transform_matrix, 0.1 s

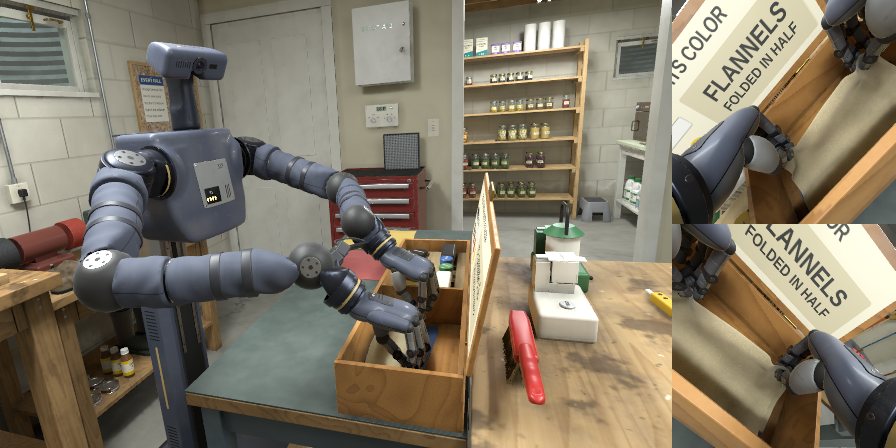R 691 -272 45, 21 2 -98, 93 29 21, 0, tips 17 44 122, 21 55 126, 5 51 124, -13 47 122, -28 49 109. L 672 -93 45, 20 2 -98, -96 19 -19, 0, tips 16 -38 123, 21 -50 126, 3 -45 124, -13 -47 121, -28 -50 110. Base. Camera 854 -855 432, -41 88 -25, 91 41 -7
right matrix: -0.292 0.933 0.209 0.691 0.955 0.295 0.020 -0.272 -0.043 0.205 -0.978 0.045; gripper: 0.000; thumb: 0.017 0.044 0.122; index: 0.021 0.055 0.126; middle: 0.005 0.051 0.124; ring: -0.013 0.047 0.122; little: -0.028 0.049 0.109
left matrix: -0.183 -0.963 0.200 0.672 -0.981 0.192 0.024 -0.093 -0.061 -0.192 -0.980 0.045; gripper: 0.000; thumb: 0.016 -0.038 0.123; index: 0.021 -0.050 0.126; middle: 0.003 -0.045 0.124; ring: -0.013 -0.047 0.121; little: -0.028 -0.050 0.110
base: 0.000 0.000 0.000

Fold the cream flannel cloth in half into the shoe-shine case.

right matrix: -0.284 0.937 0.202 0.696 0.958 0.286 0.023 -0.271 -0.036 0.200 -0.979 0.039; thumb: 0.019 0.071 0.107; index: 0.020 0.034 0.116; middle: 0.005 0.044 0.120
left matrix: -0.182 -0.963 0.201 0.677 -0.981 0.191 0.024 -0.092 -0.061 -0.193 -0.979 0.039; thumb: 0.020 -0.069 0.108; index: 0.019 -0.028 0.115; middle: 0.005 -0.037 0.120
